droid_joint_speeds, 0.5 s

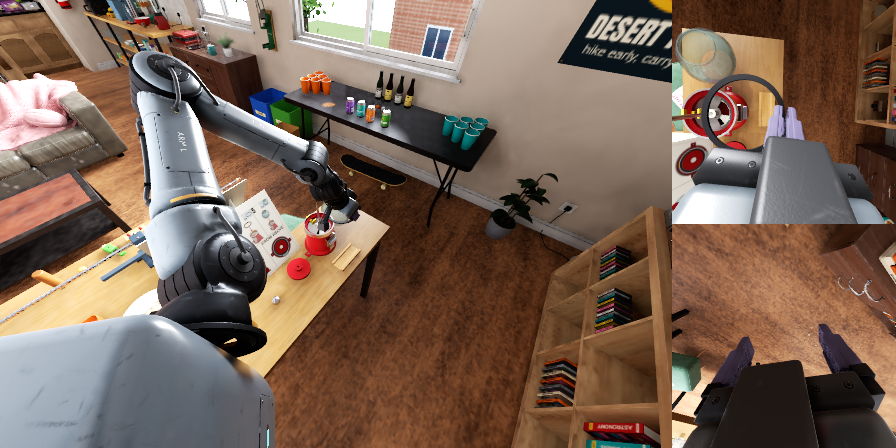R joints 31 -1 -2 69 2 -100 0, 602 -233 128, 0 0 -100, 0 -100 0, 94. L joints 38 120 -68 129 -33 -17 137, 322 572 294, 45 22 -86, 54 -84 7, 6. Torso joints 539. Base. Head 80 50. Camera 174 76 867, 11 63 -77, 98 -18 0

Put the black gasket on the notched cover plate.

[0.00, 0.00, 0.00, 0.00, 0.00, 0.00, 0.00, 0.00, 0.16, 0.45, -0.32, -0.14, 0.28, 0.58, -0.43, 1.00, 0.000, 0.000, 0.000, 0.000, 0.00, 0.00]
